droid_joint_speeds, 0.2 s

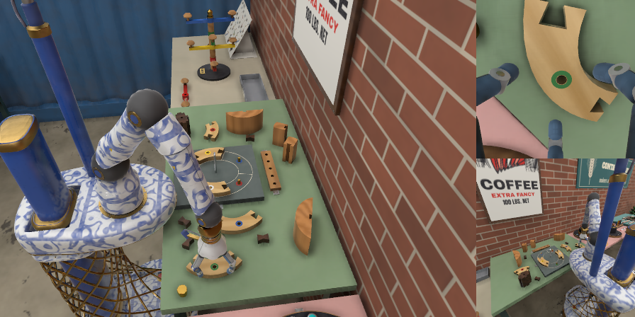R joints 36 32 -1 127 2 21 -70, 347 -219 51, 0 0 -100, 86 51 0, 88, tips 0 -52 146, 45 26 146, -45 26 147. Torso joints 584. Base. Camera 366 -856 1068, 8 74 -67, 99 -12 -2

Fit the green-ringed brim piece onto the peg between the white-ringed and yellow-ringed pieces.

[0.01, 0.24, 0.02, 0.00, 0.00, -0.24, 0.00, 0.38, 0.000, 0.000, 0.000, 0.000, 0.000, 0.000, 0.000, 0.000, 0.000, 0.001, 0.000, 0.000, 0.00]
